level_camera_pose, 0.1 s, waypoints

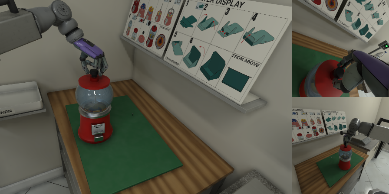R -168 319 692, -1 100 -1, 100 1 2, 37, tips 16 22 122, 24 74 123, 6 73 123, -9 30 73, -18 31 64. Base. Camera 646, 6 51 86, 99 -12 0
R458580423499600499600501502037t500500500i500500500m500500500r500500500l500500500 B500500500

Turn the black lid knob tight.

R458580423500600500580500560037r500501504l500501506 B500500501
